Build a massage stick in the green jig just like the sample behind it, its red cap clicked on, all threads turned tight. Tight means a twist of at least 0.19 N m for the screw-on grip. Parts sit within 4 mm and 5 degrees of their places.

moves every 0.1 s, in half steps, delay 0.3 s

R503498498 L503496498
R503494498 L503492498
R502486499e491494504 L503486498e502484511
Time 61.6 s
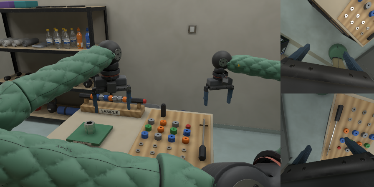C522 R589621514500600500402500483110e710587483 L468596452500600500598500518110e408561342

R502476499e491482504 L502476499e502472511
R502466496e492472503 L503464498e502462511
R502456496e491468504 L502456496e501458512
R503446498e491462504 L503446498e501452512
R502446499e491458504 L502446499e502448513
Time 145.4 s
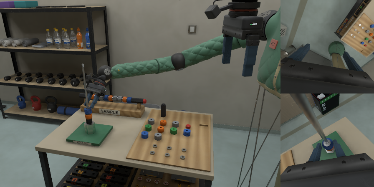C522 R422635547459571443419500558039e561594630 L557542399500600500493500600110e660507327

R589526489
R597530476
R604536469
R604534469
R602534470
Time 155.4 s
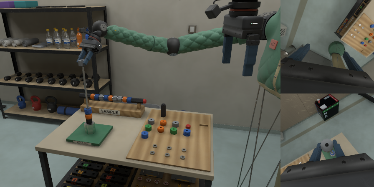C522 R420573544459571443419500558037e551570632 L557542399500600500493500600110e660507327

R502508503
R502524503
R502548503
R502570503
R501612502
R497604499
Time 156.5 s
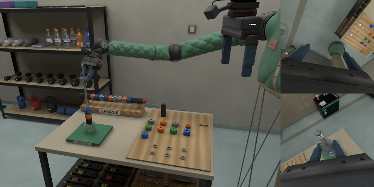C522 R419600544459571443419500558037e555581632 L557543399500600500493500600110e660507327

R501584502
R501568502
R502550503
R502532503
R504516502500500500517
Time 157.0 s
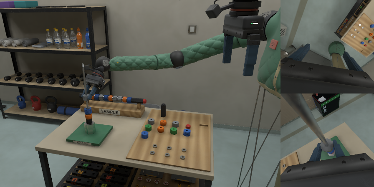C522 R420624544459571442419500558037e558591629 L558542399500600500493500600110e660507327

R504504502
hold
hold
hold
hold
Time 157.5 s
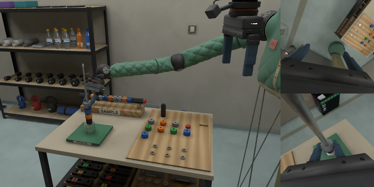C522 R420633544459571443419500558047e559595627 L558542399500600500493500600110e660507327

hold
hold
R503496501
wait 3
R509496511
R518494524
R532492541
R544494548500500500490
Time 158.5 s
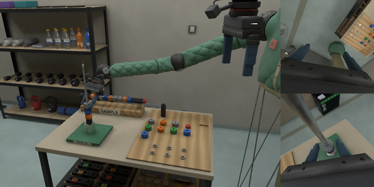C522 R420633544459571443419500558054e559595627 L557542399500600500493500600110e660507327

R555502535
R562508509e530524526
R571522481
R581530463
R587534454
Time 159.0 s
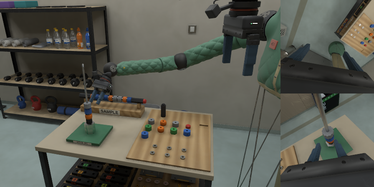C522 R430633552459571443419500558044e566597639 L558542399500600500493500600110e660507327

R589534452
R589532452
R590536451
R590536454
R590536451
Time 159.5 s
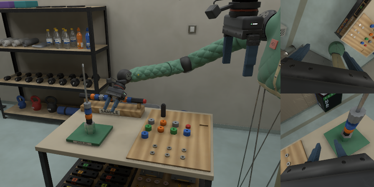C522 R452642541459571443419500558044e576604647 L557542399500600500493500600110e660507327

R589532452
R590536451
R589534452
R590536451
R590536451
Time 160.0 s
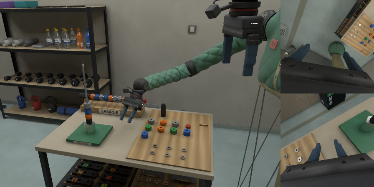C522 R475651528459571443419500558044e585613650 L558542399500600500493500600110e660507327

R589536452
R582532454
R574528460498500501500
R563522468
R551518475
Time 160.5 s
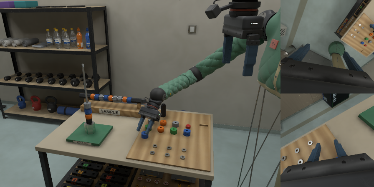C522 R498661515459571443419500558044e595623649 L558542399500600500493500600110e660507327

R532510483
R520506491
R511502498
hold
hold
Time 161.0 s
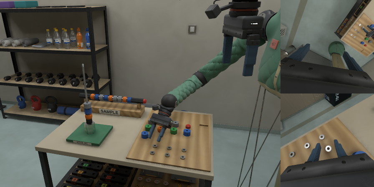C522 R511667508459571443419500558044e602631646 L558542399500600500493500600110e660507327

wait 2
R501508502
R501520502
R501530502
R501536502
R503528501
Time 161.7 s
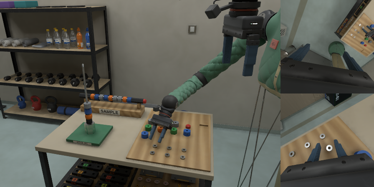C522 R511669507459571443419500558044e602631646 L558542399500600500493500600110e660507327

R501518502
R501506502
hold
hold
R501496502500500500468
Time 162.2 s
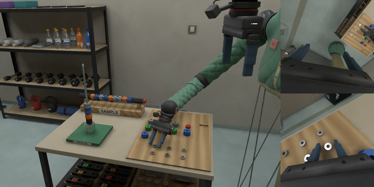C522 R511676508459571443419500558044e604634644 L557542399500600500493500600110e660507327

hold
hold
hold
hold
hold
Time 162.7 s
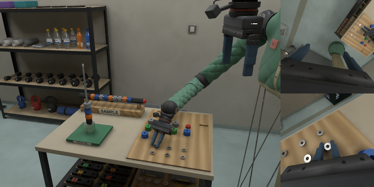C522 R511676507459571443419500558022e604634644 L558542399500600500493500600110e660507327

R503490501
R503478501
R498454504e479482505
R489428509
R475412520
R456414532
R439412541
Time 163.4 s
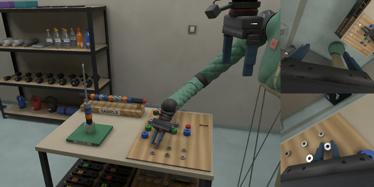C522 R511672507459571443419500558021e603632645 L557542399500600500493500600110e660507327

R432418543
R434420545
R434420545
R432420546
R430420547
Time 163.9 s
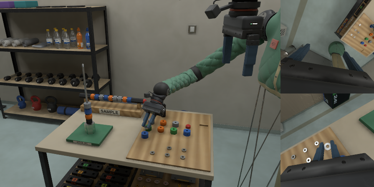C522 R498650515459571443419500558021e594621650 L557542399500600500493500600110e660507327

R432420546
R432418546
R432420546
R432422546
R430418547
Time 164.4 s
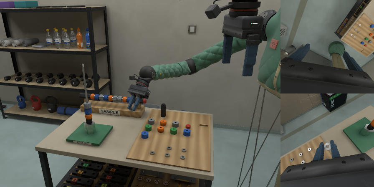C522 R480630527459571442419500558021e585609653 L557542399500600500493500600110e660507327

R432420546
R434420545
R434420545
R434422545
R432422546
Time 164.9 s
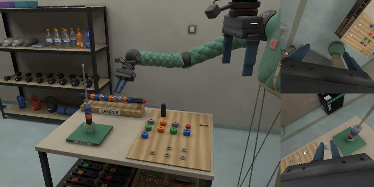C522 R461609539459571442418500558021e576597653 L557542399500600500493500600110e660507327

R433420547
R431418549
R435424536
R438428522
R446440502
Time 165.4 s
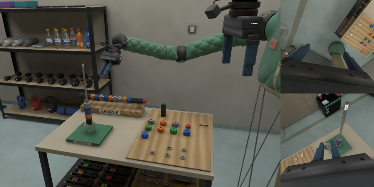C522 R443589550459571442418500558021e567585650 L557542399500600500493500600110e660507327

R457452483
R472470476
R484482480
R493488490
hold
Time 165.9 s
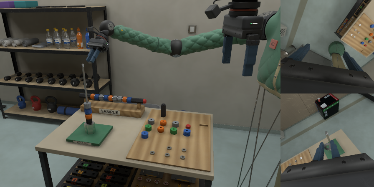C522 R427573553459571442418500558021e557574641 L557542399500600500493500600110e660507327

hold
hold
hold
hold
R501496502
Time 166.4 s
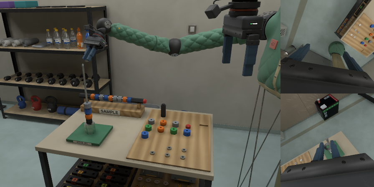C522 R424571550459571442419500558021e554572638 L558542399500600500493500600110e660507327

R501498502
hold
hold
hold
R496496493
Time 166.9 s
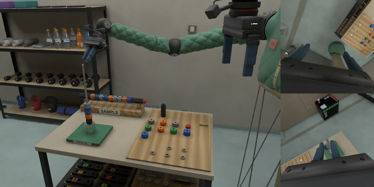C522 R424571550459571442419500558021e554572637 L557542399500600500493500600110e660507327

R489498483
R484498472
R482498473
R487502480
R494510494
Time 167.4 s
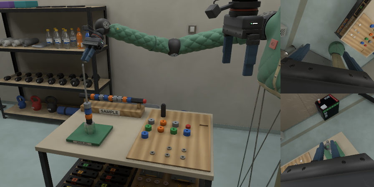C522 R422571547459571442418500558021e553571635 L558542399500600500493500600110e660507327

R501512502
R503510505
R504504502
R503500501
hold
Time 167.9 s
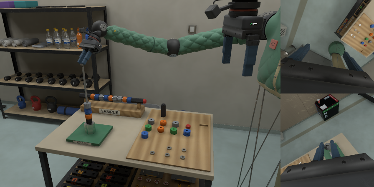C522 R419574544459571442419500558021e551571631 L557542399500600500493500600110e660507327

hold
R502508503
R502524503
R502552503
R503582505
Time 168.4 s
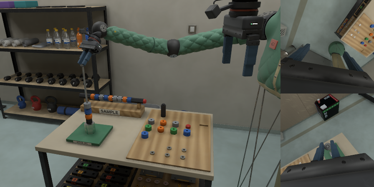C522 R419575543459571442419500558021e551572630 L557542399500600500493500600110e660507327

R501602502
R501604502
R504604502
R505600504
R504596502
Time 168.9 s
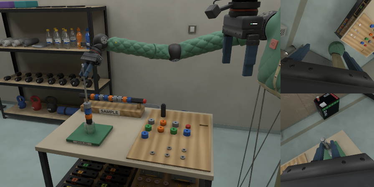C522 R419594543459571442419500558021e553579630 L557542399500600500493500600110e660507327

R504588502
R504572502
R502558503
R502538503
R502522503500500500518
